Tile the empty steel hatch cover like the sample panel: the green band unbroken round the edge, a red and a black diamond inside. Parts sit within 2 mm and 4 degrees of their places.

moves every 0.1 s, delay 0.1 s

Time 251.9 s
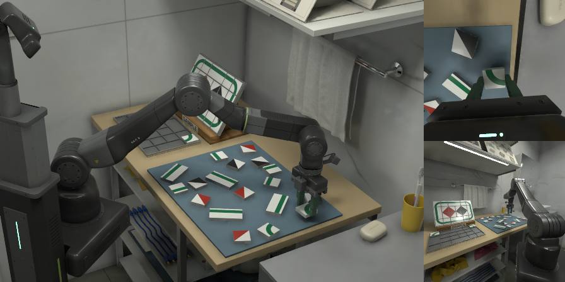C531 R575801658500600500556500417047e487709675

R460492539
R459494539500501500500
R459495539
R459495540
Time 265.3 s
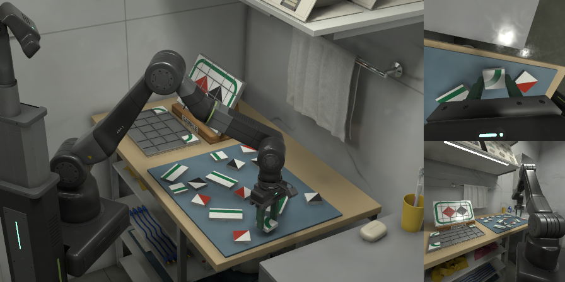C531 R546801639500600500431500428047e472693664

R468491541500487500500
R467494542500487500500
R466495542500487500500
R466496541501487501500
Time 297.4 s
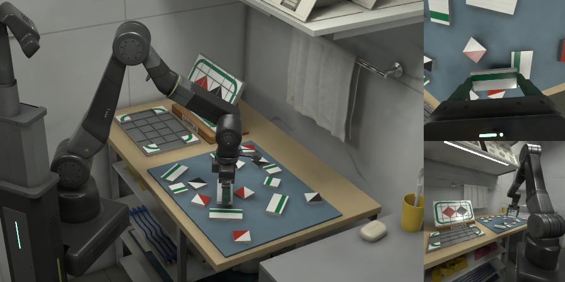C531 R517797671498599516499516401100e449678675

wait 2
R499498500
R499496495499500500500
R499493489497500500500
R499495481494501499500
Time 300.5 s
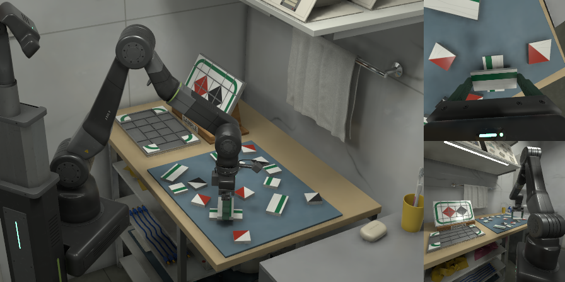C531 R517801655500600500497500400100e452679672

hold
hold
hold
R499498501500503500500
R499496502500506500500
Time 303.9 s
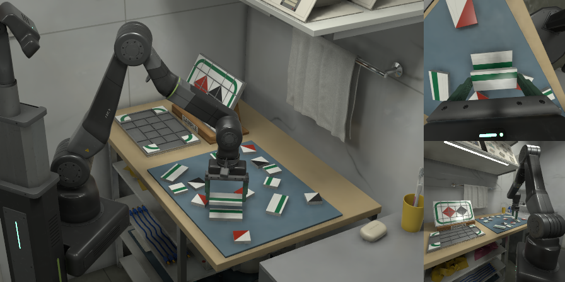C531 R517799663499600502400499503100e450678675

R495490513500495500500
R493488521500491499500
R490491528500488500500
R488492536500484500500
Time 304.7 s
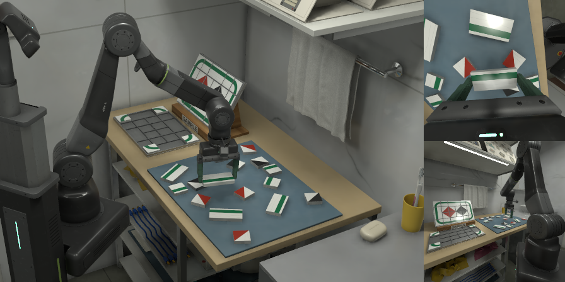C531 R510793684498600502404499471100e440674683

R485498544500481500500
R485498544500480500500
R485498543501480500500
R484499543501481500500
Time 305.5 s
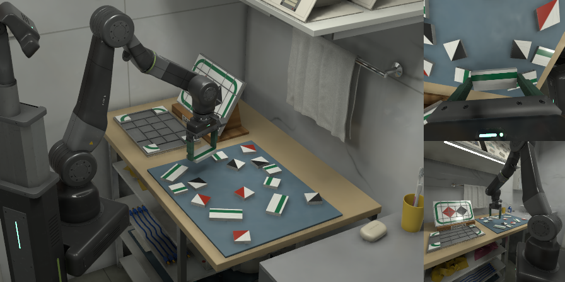C531 R496793724498600500439499421100e432674697

R485500543501481500500
R485501543500481500500
R485501543500481500500
R486501544501481500500
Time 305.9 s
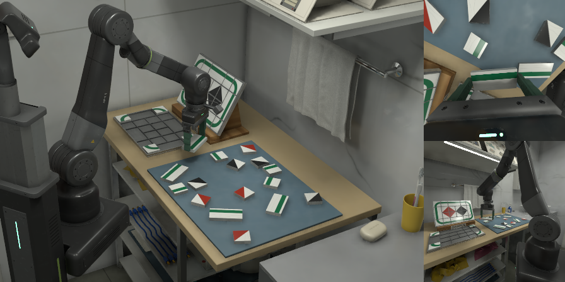C531 R490793740498600500461499408100e431675703

R486502543501481500500
R485503543501481500500
R485502543501481499500
R485503542501481499500
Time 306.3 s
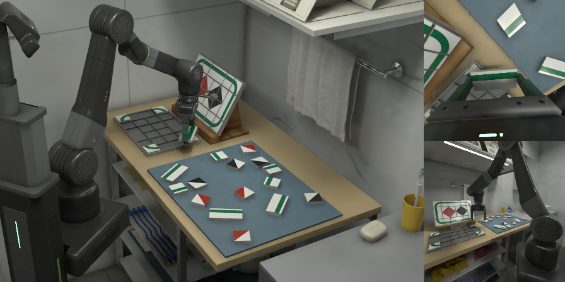C531 R483795761498600500492499400100e429679714

R485503542500481500500
R485504543500481500500
R486505543501481500500
R486506541501481500500
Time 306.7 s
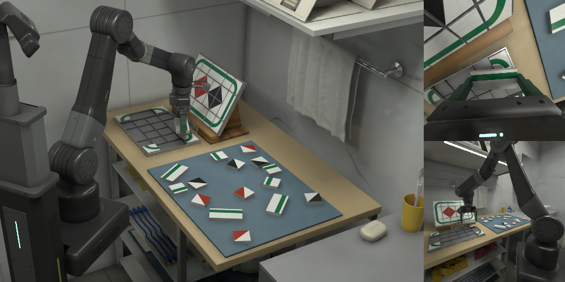C531 R477796777499600499517499401100e428682722

R486507539501482500500
R488508534501485500500
R491509527500488500500
R494509518500492500500
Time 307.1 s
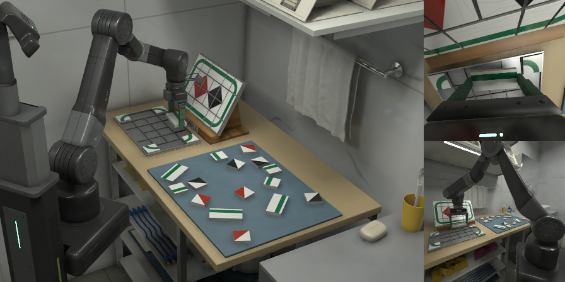C531 R472800794499600500542500409100e427688733

R496509511501495500500
hold
R499501500500499500500
R499499499
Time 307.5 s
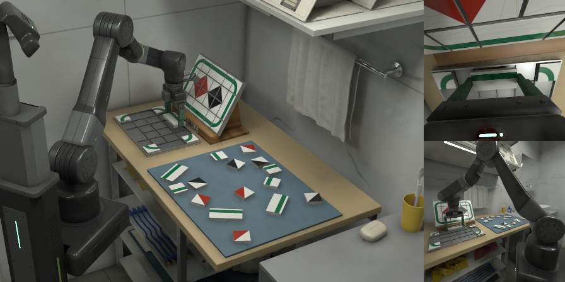C531 R470804800499600500549500413100e427692737

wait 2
R500498499
hold
R501498498
hold
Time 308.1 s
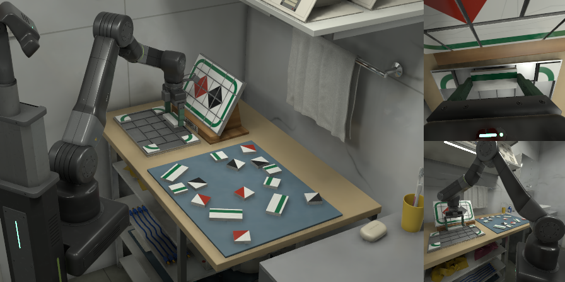C531 R470804800499600499550500413100e427692737

hold
hold
R499501499
R500504498
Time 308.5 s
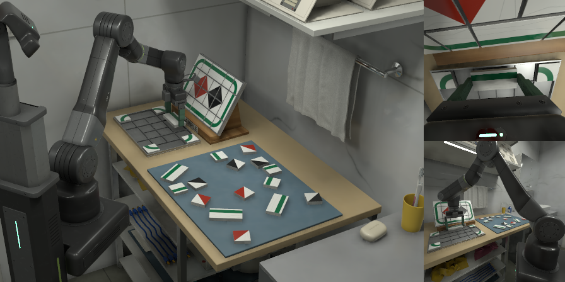C531 R470804799499600499550500413100e427692737

R500506498
R500507499
R499506499
R499505499
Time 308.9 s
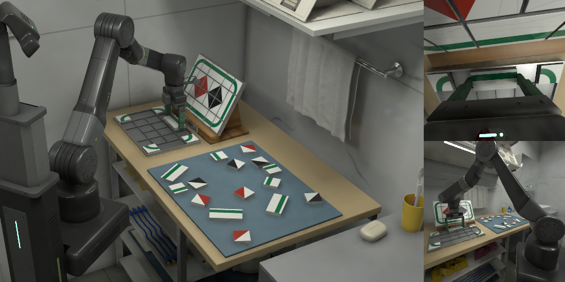C531 R470807799499600499550500413100e428693738

R500503499
R500502500
hold
hold
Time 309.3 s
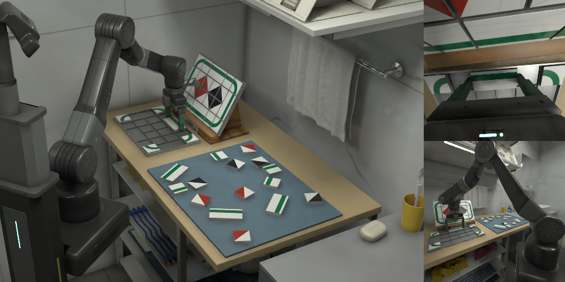C531 R470808799499600499550500413100e428693739

hold
hold
R499500499
hold
hold
R499500499500500500510
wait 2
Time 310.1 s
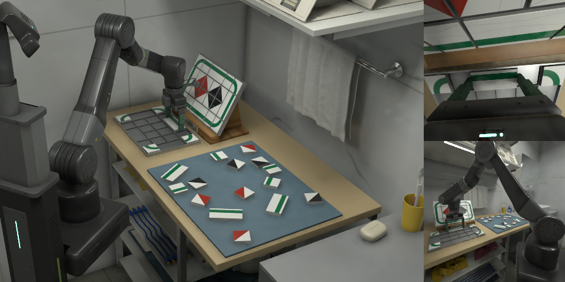C531 R470808799500600500550500413100e428693739

hold
R500495500
R500488499
R501481494
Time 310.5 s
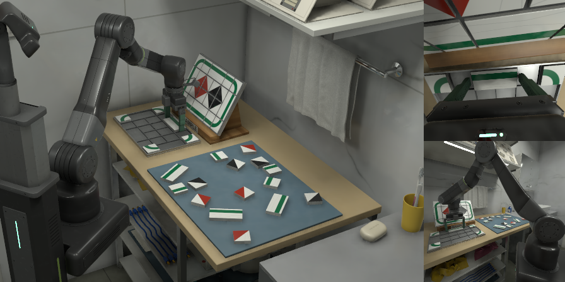C531 R470807799499600500550500413110e428693739

R504477485
R507476475
R510476465
R511478463
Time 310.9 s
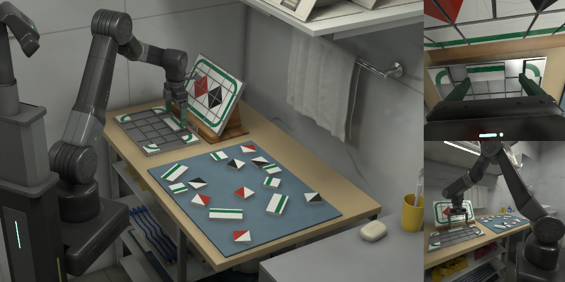C531 R473797789499600500550500413110e427686729

R510481467
R507486475
R505490482
R502493490
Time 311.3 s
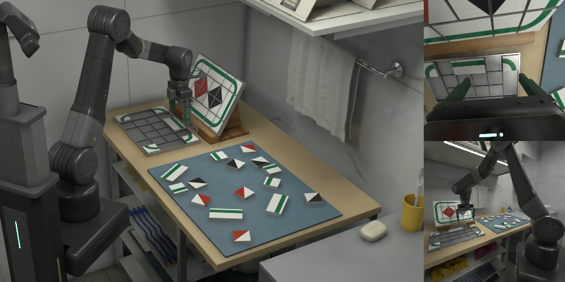C531 R476791779499600500550500413110e427681721

R501497495
hold
hold
hold
R501494494500501500460
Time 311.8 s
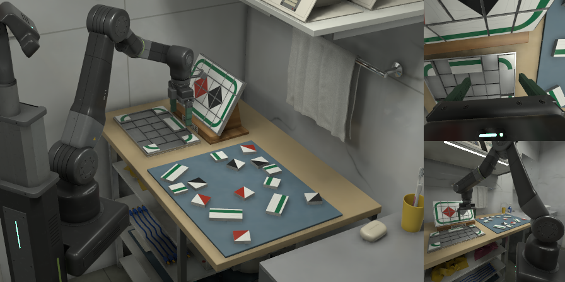C531 R477790777499600500550500413110e426680719

R503490487500502500460
R506490477500503500460
R508492468500504500500
R512494459500505500460
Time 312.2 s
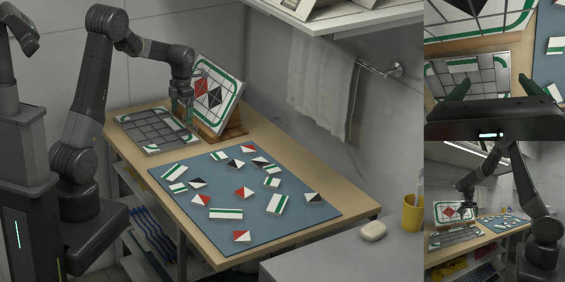C531 R479787772499600500547500412102e426678715

R514496453500506499478
R515498450500506499500
R515499449500506500500
R515501449499506500500
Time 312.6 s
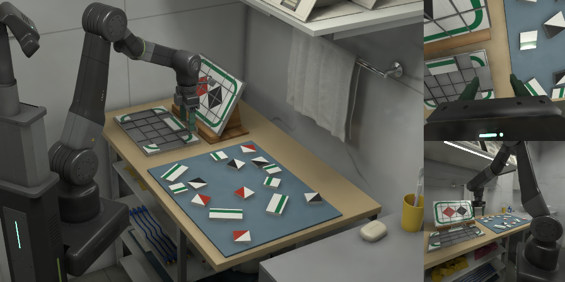C531 R486786751500600500539501408060e426673702

R515502449499507500500
R514503450500507500500
R514503450500506499500
R514503450499506499500
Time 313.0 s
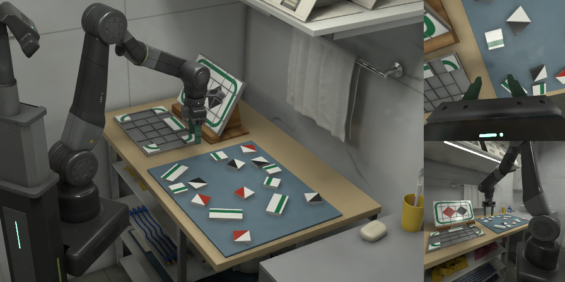C531 R492787732499600501531501405058e427672696

R515504450499506500500
R515505450499506500500
R515505450499507499500
R514505450499507499500
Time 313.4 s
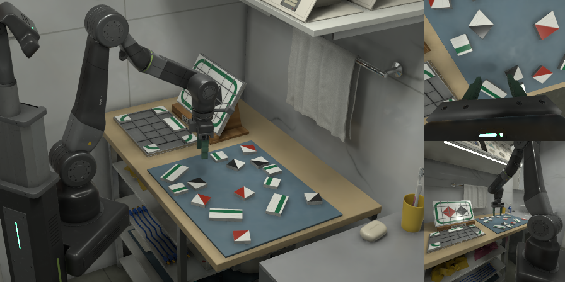C531 R499789711499600500522501402058e430672690

R514506450500506500500
R514507450500506500500
R515508451499506499500
R515509451499506499500
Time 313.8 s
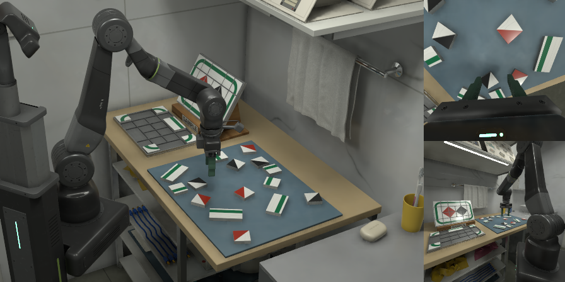C531 R506792687499600501511501401058e437673682

R515509451499506500500
R514511453499506500500
R513512456499506499500
R511512463499505499500
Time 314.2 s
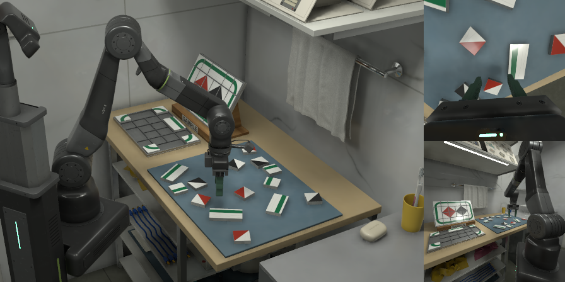C531 R513796666500600500503500400058e446676676

R508512471499504500500
R505511481500503500500
R503511489
R501510495
